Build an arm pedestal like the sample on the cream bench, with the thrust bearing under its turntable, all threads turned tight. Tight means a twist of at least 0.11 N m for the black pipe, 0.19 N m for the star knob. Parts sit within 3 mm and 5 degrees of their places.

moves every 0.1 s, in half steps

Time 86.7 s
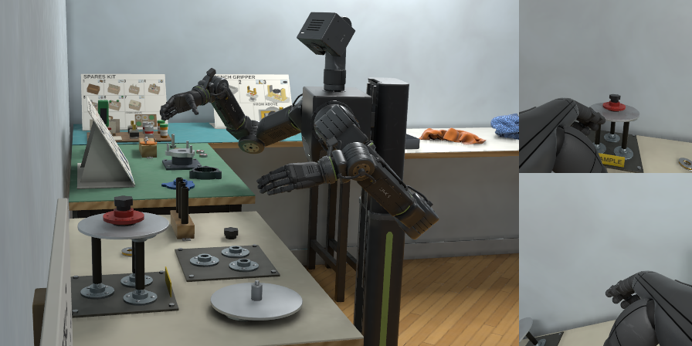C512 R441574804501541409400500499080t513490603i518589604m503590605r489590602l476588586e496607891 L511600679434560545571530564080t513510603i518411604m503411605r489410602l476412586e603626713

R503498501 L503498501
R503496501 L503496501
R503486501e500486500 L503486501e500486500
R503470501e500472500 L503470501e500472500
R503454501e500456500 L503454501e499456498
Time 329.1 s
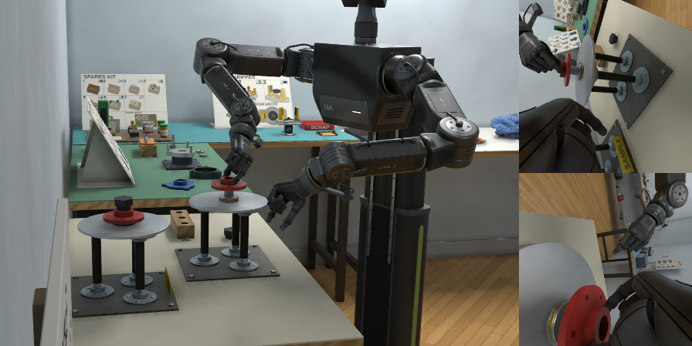C512 R483604713449582474545500411024t512514604i513563605m505538553r491535547l482535543e464533805 L512615655449582474545500411036t512494604i513428605m505463562r492466556l482467550e613569667

R502510504
R502510504
R502510504
R501510502
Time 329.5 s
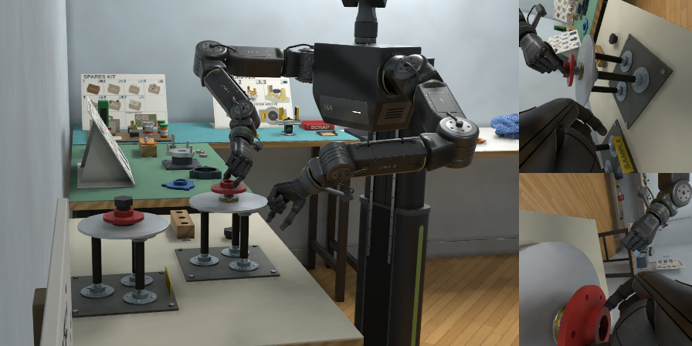C512 R483606713449582474545500411024t512514604i513563605m505538553r491535547l482535543e464535804 L512615655449582474545500411036t512494604i513428605m505463562r492466556l482467550e613569667

R502512504
R502512504
R502510504
R499510503
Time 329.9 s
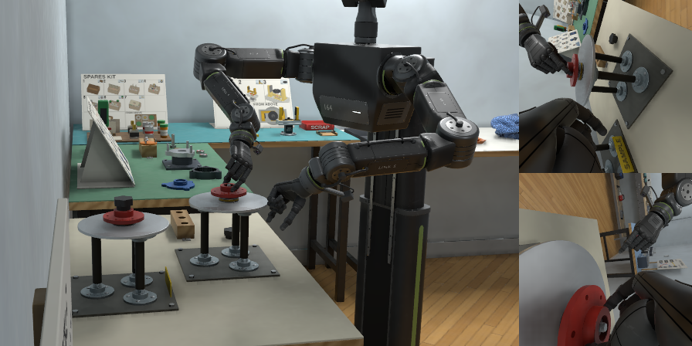C512 R483608713449582474545500411024t512514604i513563605m505538553r491535547l482535543e464537804 L512615655449582474545500411036t512494604i513428605m505463562r492466556l482467550e613569667

R501510502
R502508504
R502504504
hold
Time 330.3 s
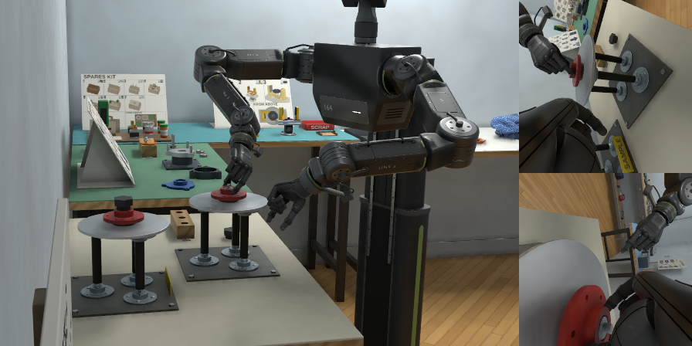C512 R483610713449582474545500411024t513514604i513563605m505538553r491535547l482535543e464538804 L512615655449582474545500411036t512494604i513428605m505463562r492466556l482467550e613569667

hold
hold
Rt501513498i501487497
R501494502t500501500i500499500
R501476502t500499500i500501500
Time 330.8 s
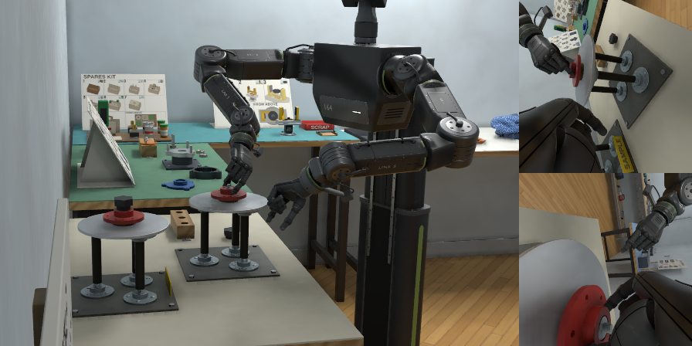C512 R483610713449582474545500411026t513512605i513564606m505538553r491535547l482535543e464538804 L512615655449582474545500411036t512494604i513428605m505463562r492466556l482467550e613569667

R500456506t499499500i500501500
R501452517t500498500i500501500e498456516
R501460534500498500500t500497500i500504500m500499502r500500501l500500501
R499474565500496500500t500492500i500509500m500499505r500499504l500499503
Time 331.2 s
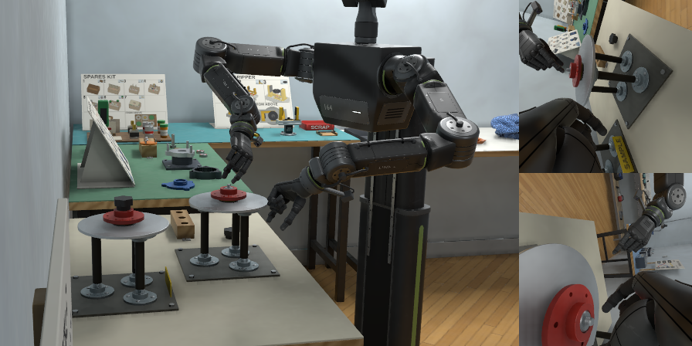C512 R483602716449582474546500411030t512510605i513567606m505537554r491535548l482535543e464532807 L512615655449582474545500411036t512494604i513428605m505463562r492466556l482467550e613569667

R500486593500494500500t500489500i500513500r500499503l501497503
R499502617500494500500m500500505r500499505l500499503
R499516628500494500500m500500505
R500532630500494500500r500500504l500500501e507526627
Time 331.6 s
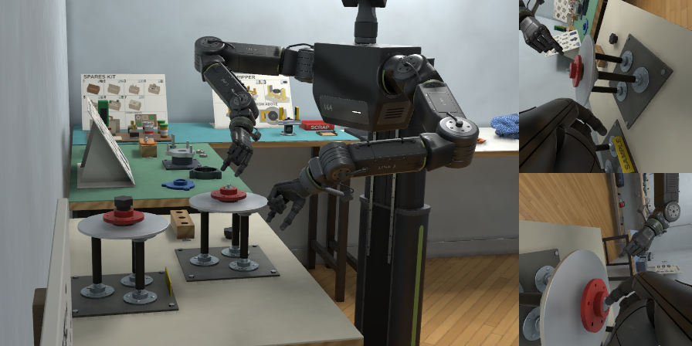C512 R483603735450582471549499413045t512500605i513579606m505537561r491534553l481534547e463533825 L512615655449582474545500411036t512494604i513428605m505463562r492466556l482467550e613569667

R501546627500494500500r500500502l500500501e517538629
R502564618502492499500m500500501l500500501e526554624 Le496502500
R502578610502492499500t500501500r500500501l500500501e535564615
R501594595502492499500l501500501e537568595
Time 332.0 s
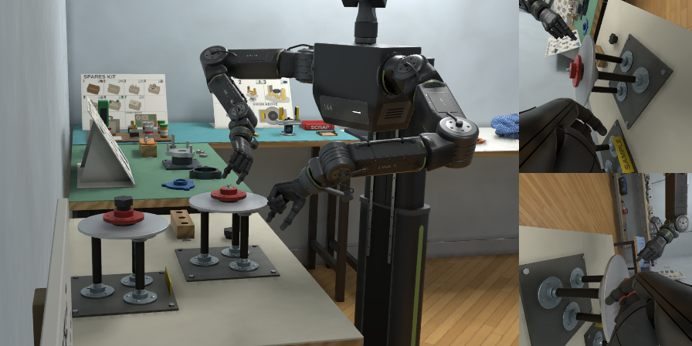C512 R483614755452582469553499415045t513500605i513579606m505537562r491534555l481533548e467541847 L512615655449582474545500411036t512494604i513428605m505463562r492466556l482467550e612569667

R500604584500494500500l501500501e536564572
R500612567500494500500
R503616553500494500500l500500501
R503610538502494499500
